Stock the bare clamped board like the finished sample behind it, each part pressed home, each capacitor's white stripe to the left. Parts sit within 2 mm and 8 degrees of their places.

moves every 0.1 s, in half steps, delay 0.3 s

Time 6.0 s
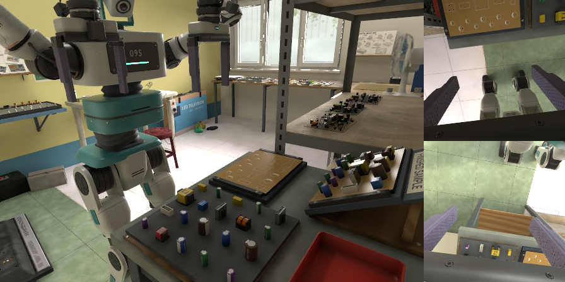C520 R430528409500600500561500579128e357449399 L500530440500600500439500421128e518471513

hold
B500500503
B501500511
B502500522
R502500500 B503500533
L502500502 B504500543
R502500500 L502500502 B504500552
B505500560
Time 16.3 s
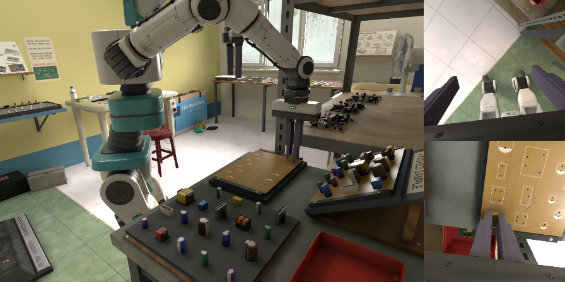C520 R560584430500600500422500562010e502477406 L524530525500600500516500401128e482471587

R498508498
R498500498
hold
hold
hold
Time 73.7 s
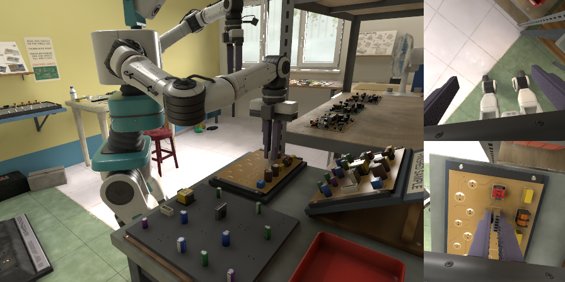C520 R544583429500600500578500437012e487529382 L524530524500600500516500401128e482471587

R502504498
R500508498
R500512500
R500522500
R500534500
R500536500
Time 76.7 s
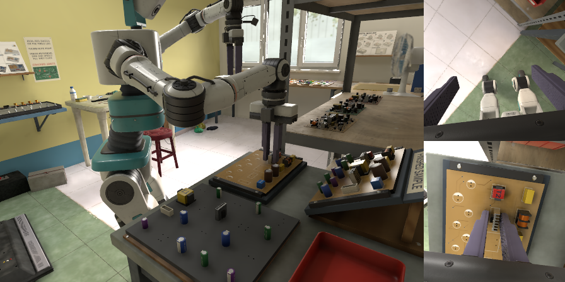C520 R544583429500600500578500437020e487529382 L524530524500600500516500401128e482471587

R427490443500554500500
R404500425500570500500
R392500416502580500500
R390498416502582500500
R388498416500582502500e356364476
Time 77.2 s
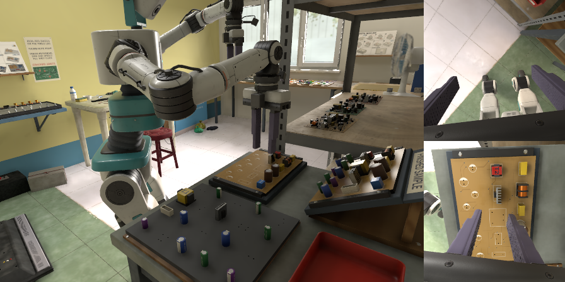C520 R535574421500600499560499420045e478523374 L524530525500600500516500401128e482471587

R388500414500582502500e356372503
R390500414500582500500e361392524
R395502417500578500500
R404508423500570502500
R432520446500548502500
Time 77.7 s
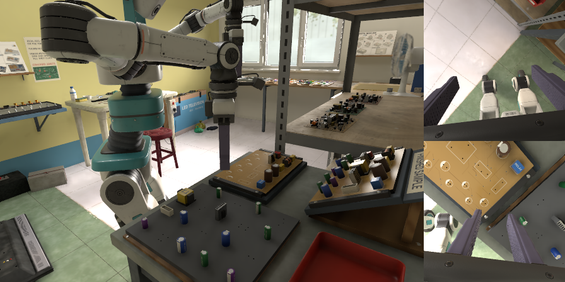C520 R501574396500600500480500402045e432486365 L524530525500600500516500401128e482471587

R463528471500526502500
R486520489
R495508495498502502500
hold
hold
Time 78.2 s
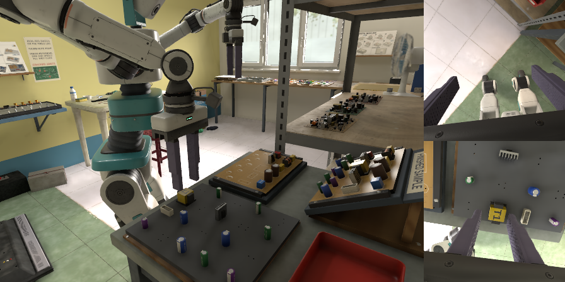C520 R483578381500600501437501422045e417476372 L524530525500600500516500401128e482471587

R502520500
R504538501500498500500
R502536498
R500524500
R498512500
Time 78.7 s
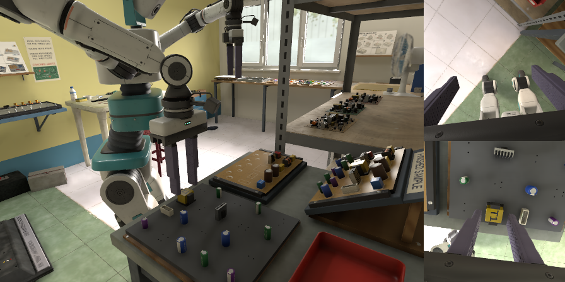C520 R483580381500600500437500422045e418477371 L524530525500600500516500401128e482471587

R500504500
hold
R500500500500500500460
R500498500500500500460
R500498500500500500460
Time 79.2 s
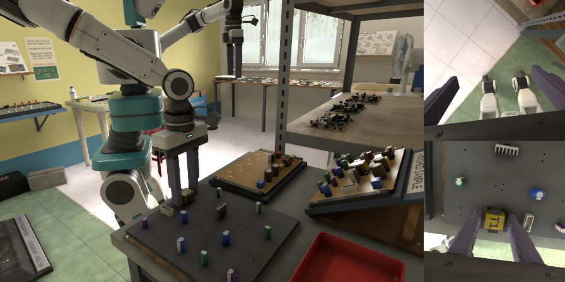C520 R483586381500600500438500422045e421478370 L524530525500600500516500401128e482471587

R500500500500500500463
hold
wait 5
R500480500
R502456500e477494509
R510438508500492500500e477496509
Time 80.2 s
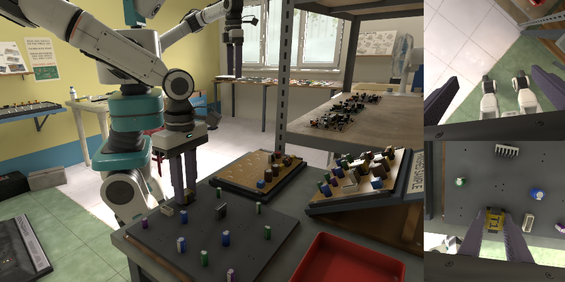C520 R483586381500600500438500422029e421478370 L524530525500600500516500401128e482471587

R523434517500480500500
R551456536500456500500
R580486555502432500500
R596502566502418502500
R603502572502414500500
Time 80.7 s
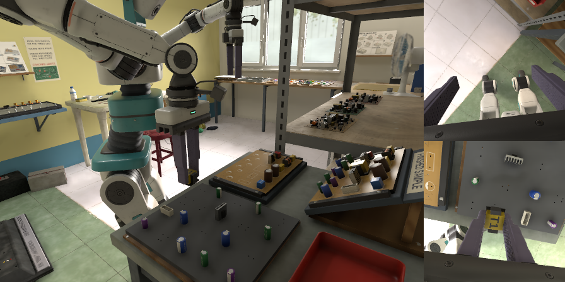C520 R487573384500600499447499415029e418477372 L524530525500600500516500401128e482471587

R604500574500412498500
R604500574500412498500
R602502574500412498500e632626523
R599506571500416498500e623606544
R579516559500432498500
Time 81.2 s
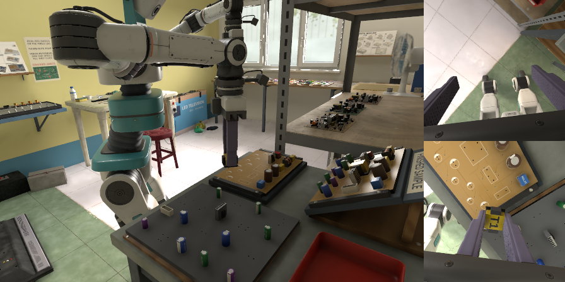C520 R516572405499600500532500405029e454505364 L524530524500600500516500401128e482471587

R556532543500450500500
R530542523500472498500
R510544508500490498500
R500528500
hold
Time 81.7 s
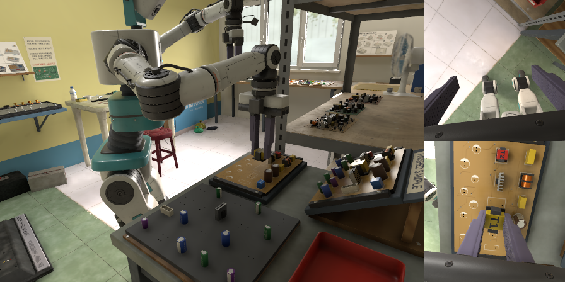C520 R535578418499600500577500437029e477524374 L524530525500600500516500401128e482471587

hold
hold
R500502500
R502506500
R502508500
R500512500
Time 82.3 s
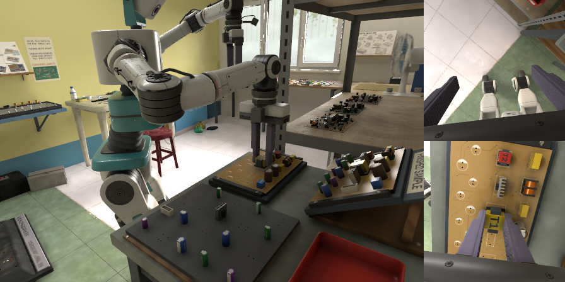C520 R535582418500600500578500437029e476525373 L524530525500600500516500401128e482471587

R500520500
R500530500
R500532500
hold
R500514500
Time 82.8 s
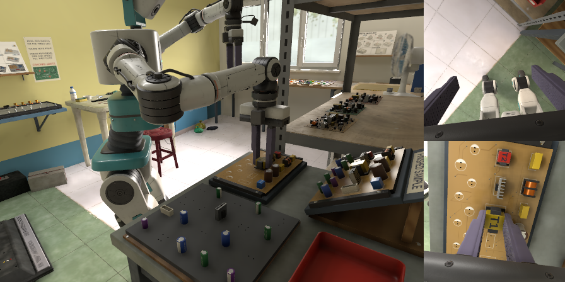C520 R535584418500600500578499437029e476525373 L523530525500600500516500401128e482471587

R500502500
R500498500
hold
hold
hold
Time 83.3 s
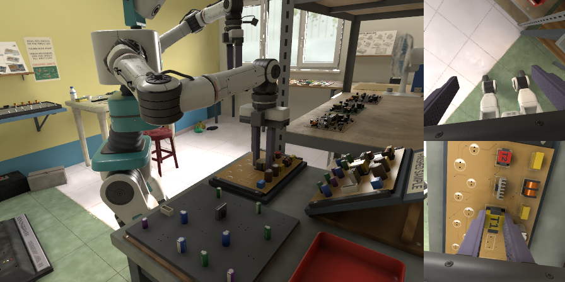C520 R535584418500600500578500437029e476525373 L524530524500600500516500401128e482471587

R500498500500500500510
R500498500500500500508
hold
hold
hold
hold
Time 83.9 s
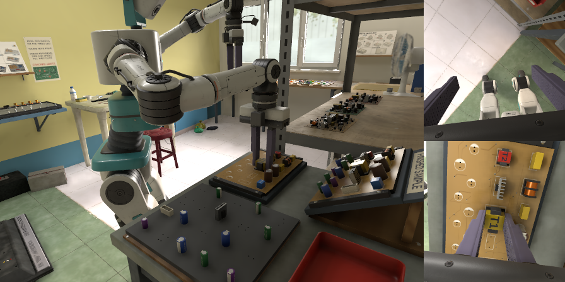C520 R536584418501600500578499437040e476525373 L524530525500600500516500401128e482471587

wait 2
R500480500
R498460500500500502504
R494452490500492500500
R485456474500478500500
R466472441500452500500
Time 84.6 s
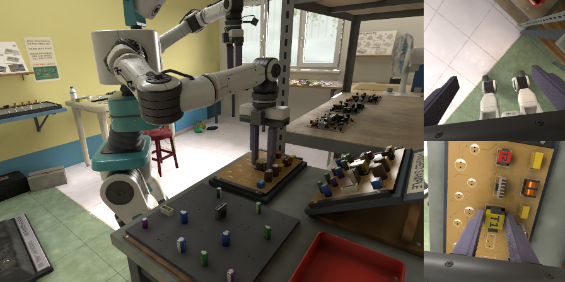C520 R535582418500600500578500437037e476525373 L524530524500600500516500401128e482471587

R448490411502426500500
R438500394502412502500
R434500391500408502500
R436500392500408500500
R438498392500410500500e410418500
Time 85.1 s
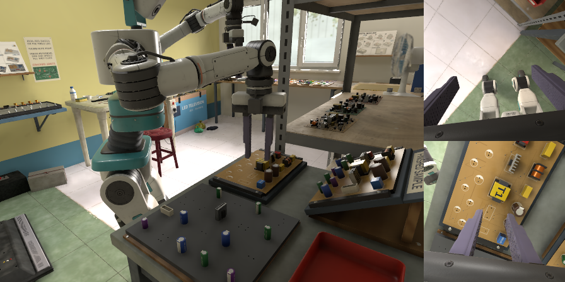C520 R528574406500600500595500468041e465514367 L524530525500600500516500401128e482471587

R438502394500410500500
R441508397500412500500
R452518420500432502500
R472528453500460502500
R488524479498480502500
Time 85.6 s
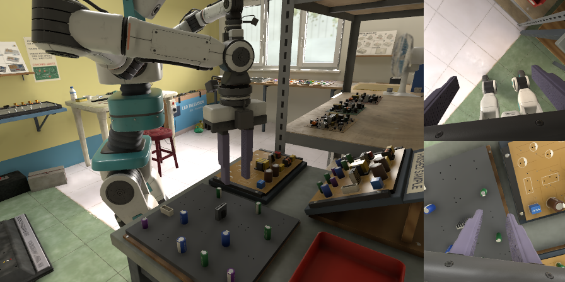C520 R509574373500600500582499558041e435488365 L524530524500600500516500401128e482471587

hold
hold
R500522502500500500500
R500542500
R502540500
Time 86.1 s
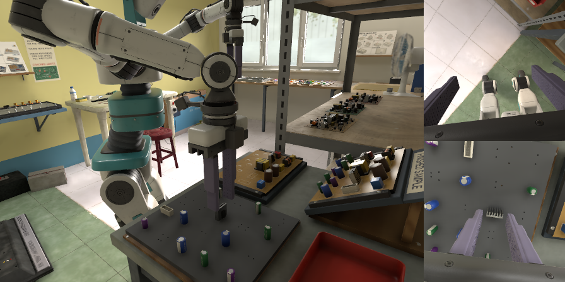C520 R504579364500600500563500578041e433487365 L524530525500600500516500401128e482471587

R500526500
R500512500
R500504500
hold
R500500500500500500460
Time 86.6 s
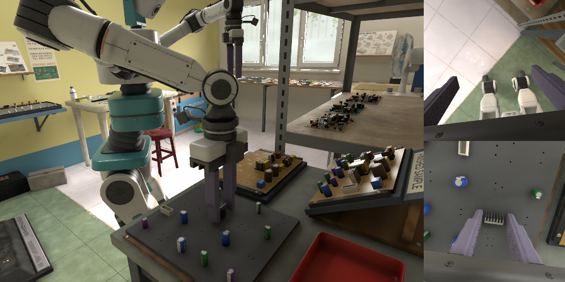C520 R504587364500600500563500578041e436489364 L524530525500600500516500401128e482471587

hold
hold
hold
hold
hold
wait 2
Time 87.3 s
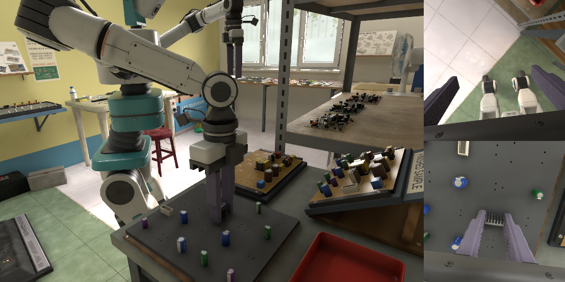C520 R504587364500600500563500578029e436489364 L524530525500600500516500401128e482471587

R500478500
R502456502500502500500
R503440507500516500500
R509436516500534500500
R516458530500560500500
R521486542500584500500
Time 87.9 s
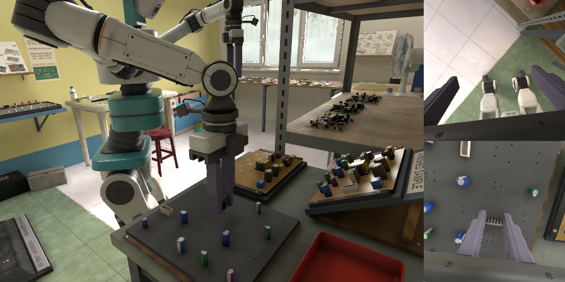C520 R504580365500600500565500576029e434487365 L524530525500600500516500401128e482471587

R524500546500598500500e528520494
R526500549500602500500
R528500549500602498500
R526500551500604498500
R526500549502604498500
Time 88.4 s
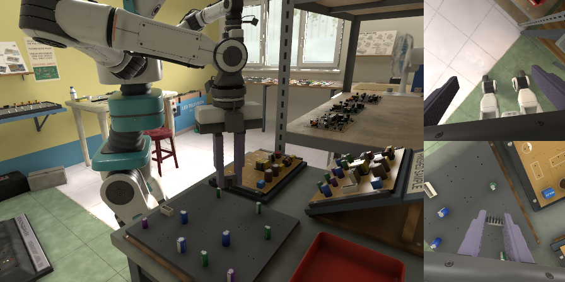C520 R510573376500600499600500506029e438489364 L524530524500600500516500401128e482471587

R526502549502602498500
R526502549500602500500
R526500549500604500500
R528500549500604500500
R526500549500604500500
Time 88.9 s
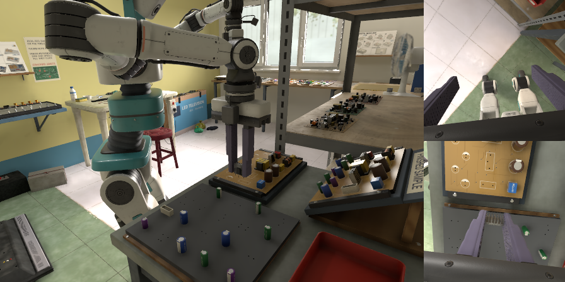C520 R516573388500600500568500427029e445494363 L524530524500600500516500401128e482471587

R526500549500604500500
R526502549500602500500
R523516542500588500500
R517532533500570500500
R510542519500542500500
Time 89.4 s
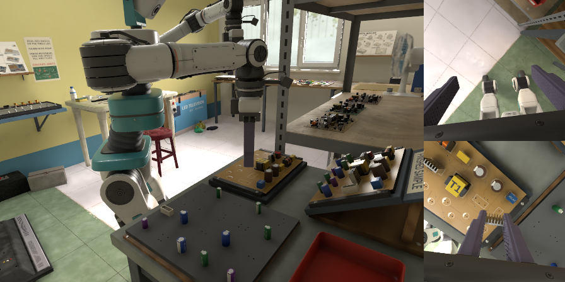C520 R524573403500600500468500405029e460511365 L524530525500600500516500401128e482471587

R503544507500518500500
R500528502
hold
hold
hold
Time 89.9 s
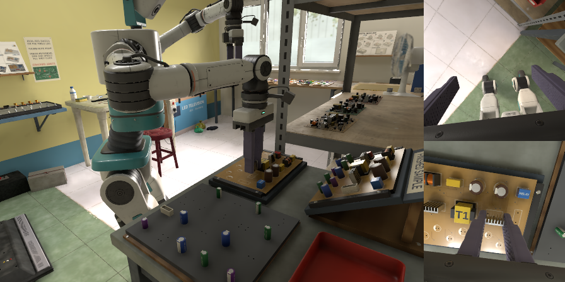C520 R527582408499600500437500422029e464517367 L524530524500600500516500401128e482471587

R502502500
R502504500
R502508500
R500512500
R500522500
R500532500
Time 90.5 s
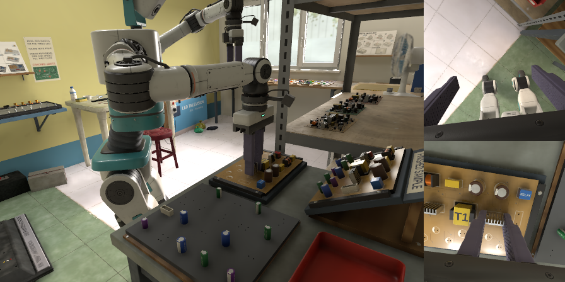C520 R527583408500600500437500422029e464518367 L524530525500600500516500401128e482471587

R500534500500500500500
R500532500
hold
R500530500
R500516500
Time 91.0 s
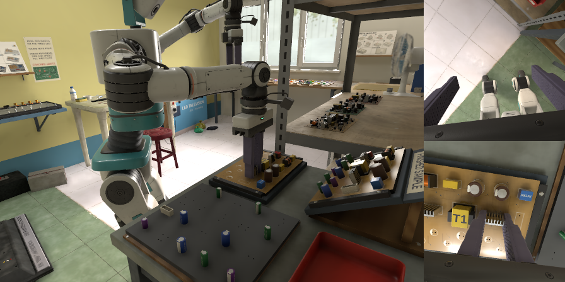C520 R527585408501600500437500422029e464518367 L523530525500600500516500401128e482471587

R500502500
R500498500
hold
hold
hold
R500498500500500500510
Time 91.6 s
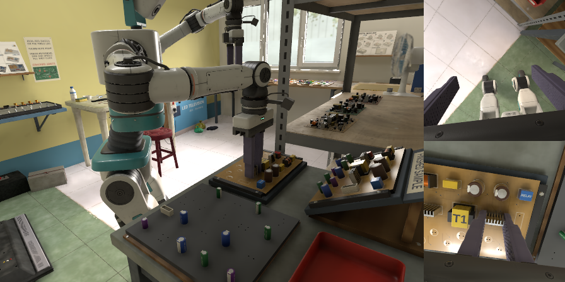C520 R527585408500600500437500422029e464518367 L524530524500600500516500401128e482471587

R500498500500500500508
hold
hold
hold
hold
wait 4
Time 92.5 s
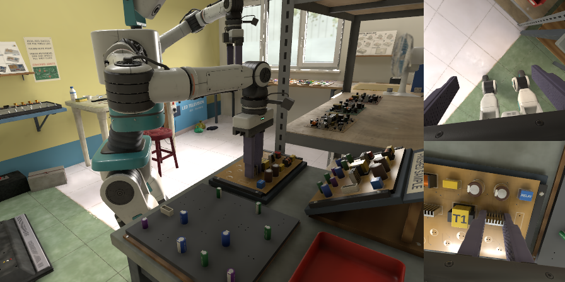C520 R527585408500600500437500422037e464518367 L524530524500600500516500401128e482471587

R500480500
R500458500500500500486
R495448497
R486442491
R459462474
R434492455500500502493
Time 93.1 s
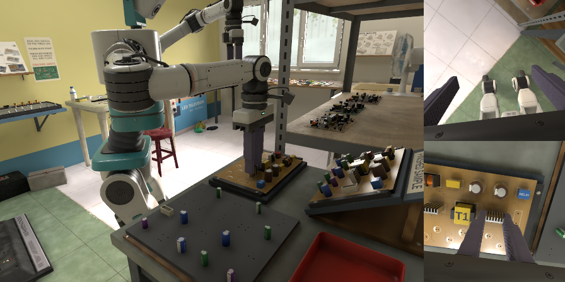C520 R527581408500600500437500422029e464516366 L524530524500600500516500401128e482471587

R415500438500500502504e398378490
R404500434e390376508
R403498431e388394522
R403498429e395416532
R403498429e400438537
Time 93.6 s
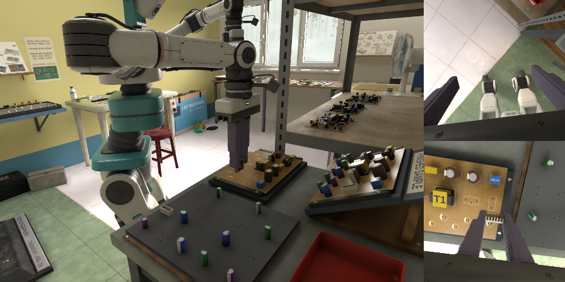C520 R511574396500600500437500422029e442490364 L524530524500600500516500401128e482471587

R403500431
R406504434
R415510440
R442522458
R468530477
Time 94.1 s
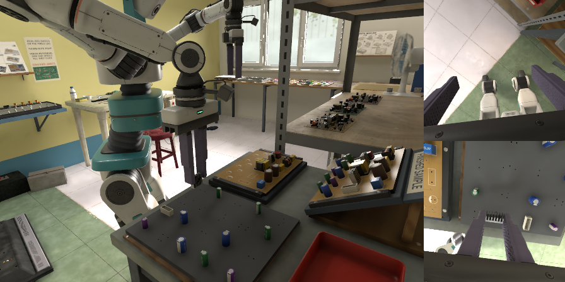C520 R484574377501600500437501422029e414473374 L524530524500600500516500401128e482471587

R488520489
R497506497
hold
hold
R502522500500502500500
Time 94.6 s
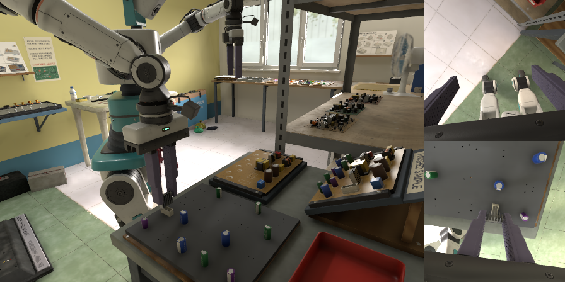C520 R473579369500600500437500422029e410472377 L524530524500600500516500401128e482471587

R502544500500506500500
R502542500
R500542500500502500490e513518487
R500536500502500500500
hold
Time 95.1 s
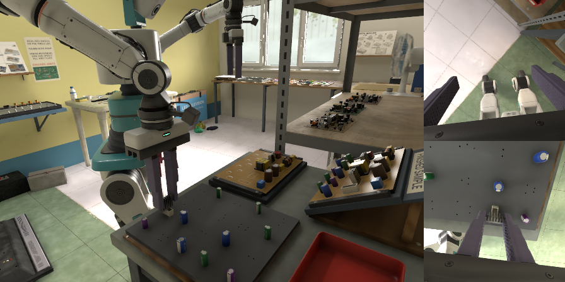C520 R474582369500600499435500424030e412473375 L523530525500600500516500401128e482471587

hold
hold
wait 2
R500510500
R500498500
R500480500
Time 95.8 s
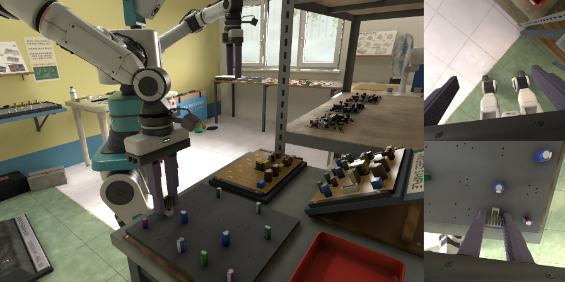C520 R474584369501600499435500424029e412474375 L523530525500600500516500401128e482471587

R500464500
R500466502
R500476502
R500488500
R500496500
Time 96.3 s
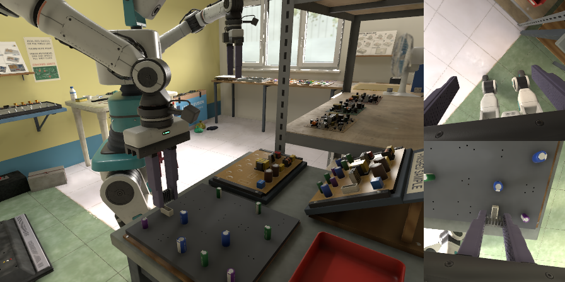C520 R474579369500600500435500424029e410473376 L524530525500600500516500401128e482471587

hold
hold
R511490507
R525480518
R553484538
R582494557500498500500e566522461
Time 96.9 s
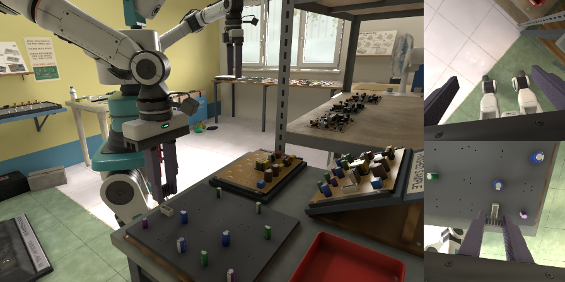C520 R474577370500600500435500424029e409471378 L524530524500600500516500401128e482471587

R600500567e586538454
R605502573e598552454
R606502575498498498500e607566460
R607500573e610588467
R603500572e612612478
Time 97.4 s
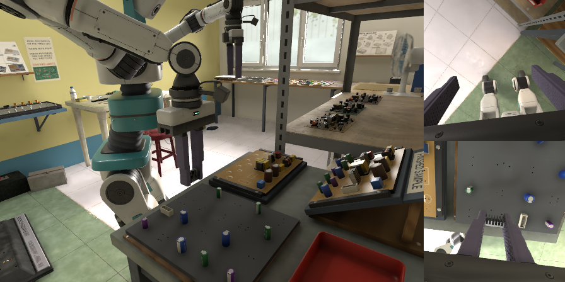C520 R493574383499600500436499423029e429479368 L524530525500600500516500401128e482471587

R599502569
R581516559
R562532545498498498500
R535542526
R512544511
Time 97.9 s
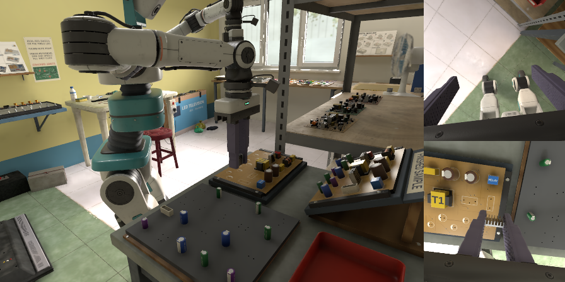C520 R521574403500600499436499423029e459511365 L524530524500600500516500401128e482471587

R500530502
hold
hold
R500500500
hold
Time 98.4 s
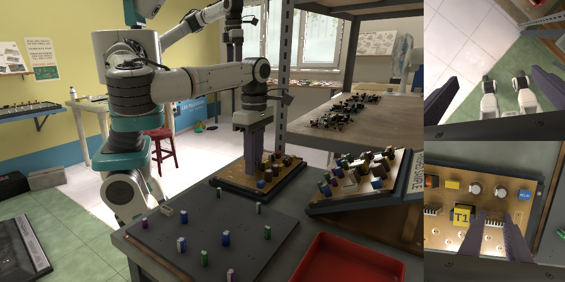C520 R527583407501600498437499422029e464519367 L524530524500600500516500401128e482471587

R500504500
R500506500
R500508500
R500510500
R500514500
R500516500
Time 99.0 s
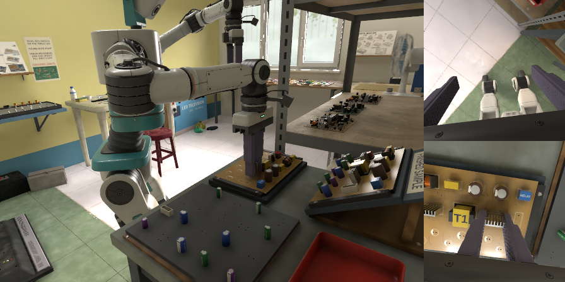C520 R527584407501600498437499422029e464519367 L524530525500600500516500401128e482471587

R500518500
R500516500
hold
hold
R500508500
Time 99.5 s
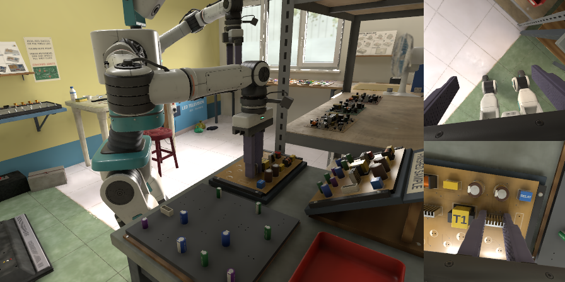C520 R527585407501600498437500422029e464519367 L523530525500600500516500401128e482471587

R500502500
R500500500
hold
hold
R500500500500500500510
R500500500500500500507
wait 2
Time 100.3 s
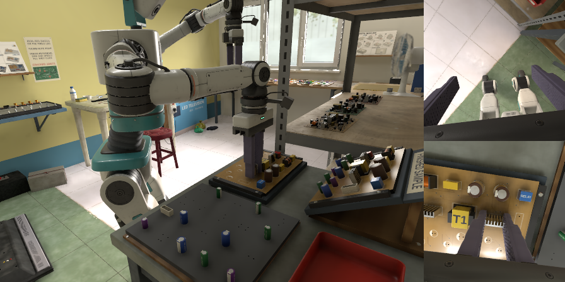C520 R527585407501600498437500422029e464519367 L524530525500600500516500401128e482471587

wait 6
R498496502502500500500
R495490503503500503500
hold
hold
hold
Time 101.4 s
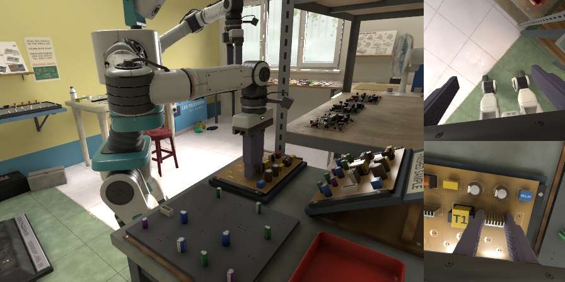C520 R527584408501600499437500422036e464518367 L524530525500600500516500401128e482471587

R500500500500500500464
hold
hold
hold
hold
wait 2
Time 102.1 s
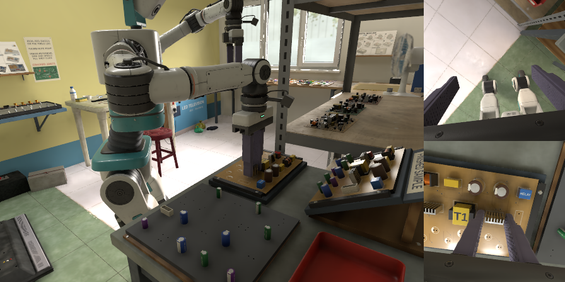C520 R527584408500600500437500422029e464518367 L524530525500600500516500401128e482471587

hold
R500520500
R500536500
R500542500
R500540500
hold
R500538500
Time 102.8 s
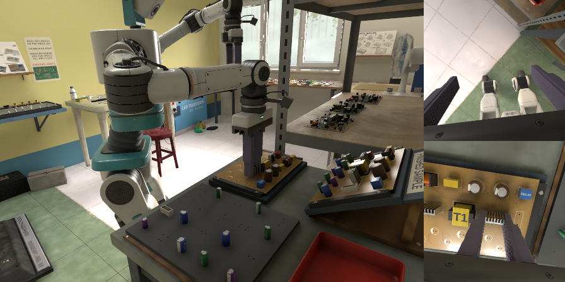C520 R527584408501600500437500422029e464519367 L523530525501600500516500401128e482471587

R500522500
R500508500
R500506500
R500504500
hold
